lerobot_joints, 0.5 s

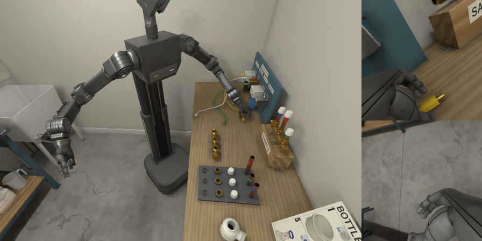R joints -47 42 59 104 60 -59 145, 305 -651 1117, 94 -10 -32, -34 -35 -88, 33, tips 13 16 104, 20 62 105, 6 62 105, -8 34 56, -18 33 50. L joints -3 54 -26 83 11 -33 82, 447 452 876, 16 -14 -98, -80 -60 -5, 32, tips 13 -17 105, 20 -62 106, 5 -62 105, -8 -34 55, -18 -33 50. Torso joints 927. Base. Camera 922 -495 1723, -60 45 -66, 63 77 -5
{"right_j1.pos": -46.9, "right_j2.pos": 41.6, "right_j3.pos": 58.6, "right_j4.pos": 104.2, "right_j5.pos": 60.0, "right_j6.pos": -59.2, "right_j7.pos": 145.0, "right_grip.pos": 41, "right_thumb_x.pos": 12.8, "right_thumb_y.pos": 16.3, "right_thumb_z.pos": 104.1, "right_index_x.pos": 19.9, "right_index_y.pos": 61.9, "right_index_z.pos": 105.1, "right_middle_x.pos": 5.6, "right_middle_y.pos": 62.0, "right_middle_z.pos": 105.0, "right_ring_x.pos": -8.0, "right_ring_y.pos": 34.0, "right_ring_z.pos": 55.6, "right_little_x.pos": -18.2, "right_little_y.pos": 33.2, "right_little_z.pos": 49.8, "left_j1.pos": -3.2, "left_j2.pos": 53.9, "left_j3.pos": -26.1, "left_j4.pos": 83.1, "left_j5.pos": 10.8, "left_j6.pos": -32.7, "left_j7.pos": 81.5, "left_grip.pos": 40, "left_thumb_x.pos": 12.5, "left_thumb_y.pos": -17.1, "left_thumb_z.pos": 104.8, "left_index_x.pos": 19.7, "left_index_y.pos": -62.4, "left_index_z.pos": 105.6, "left_middle_x.pos": 5.0, "left_middle_y.pos": -61.6, "left_middle_z.pos": 104.9, "left_ring_x.pos": -8.2, "left_ring_y.pos": -33.7, "left_ring_z.pos": 55.3, "left_little_x.pos": -18.2, "left_little_y.pos": -32.6, "left_little_z.pos": 50.1, "t1.pos": 927.1, "forward.pos": 0.0, "left.pos": 0.0, "turn_left.pos": 0.0}

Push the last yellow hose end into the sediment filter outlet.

{"right_j1.pos": -46.9, "right_j2.pos": 41.7, "right_j3.pos": 58.5, "right_j4.pos": 104.3, "right_j5.pos": 59.8, "right_j6.pos": -59.2, "right_j7.pos": 145.2, "right_grip.pos": 41, "right_thumb_x.pos": 12.6, "right_thumb_y.pos": 15.7, "right_thumb_z.pos": 104.1, "right_index_x.pos": 20.0, "right_index_y.pos": 62.4, "right_index_z.pos": 105.2, "right_middle_x.pos": 5.7, "right_middle_y.pos": 62.1, "right_middle_z.pos": 104.9, "right_ring_x.pos": -8.6, "right_ring_y.pos": 34.2, "right_ring_z.pos": 56.0, "right_little_x.pos": -18.1, "right_little_y.pos": 33.2, "right_little_z.pos": 49.8, "left_j1.pos": -1.8, "left_j2.pos": 51.2, "left_j3.pos": -26.6, "left_j4.pos": 79.8, "left_j5.pos": 9.3, "left_j6.pos": -31.6, "left_j7.pos": 80.8, "left_grip.pos": 36, "left_thumb_x.pos": 12.4, "left_thumb_y.pos": -19.9, "left_thumb_z.pos": 104.8, "left_index_x.pos": 19.7, "left_index_y.pos": -58.4, "left_index_z.pos": 105.6, "left_middle_x.pos": 5.0, "left_middle_y.pos": -59.6, "left_middle_z.pos": 105.9, "left_ring_x.pos": -8.2, "left_ring_y.pos": -33.7, "left_ring_z.pos": 55.3, "left_little_x.pos": -18.0, "left_little_y.pos": -32.6, "left_little_z.pos": 50.1, "t1.pos": 927.1, "forward.pos": 0.0, "left.pos": 0.0, "turn_left.pos": 0.0}
